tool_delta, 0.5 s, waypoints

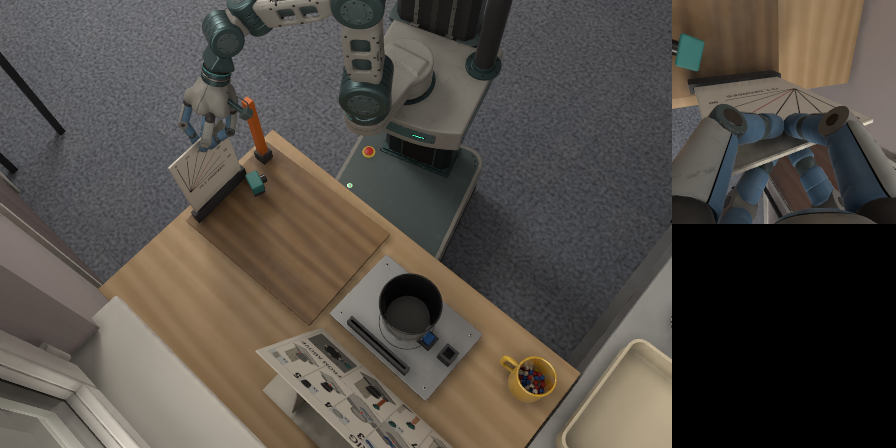R -349 1153 724, -32 87 -38, -94 -35 -1, 7, tips 0 -13 157, 13 0 158, 0 13 157, -13 0 158. Base. Camera 1405, -5 91 41, 100 5 0

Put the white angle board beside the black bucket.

R509508478500500500493t500522485i464500473m500468476r536500473 B501500500
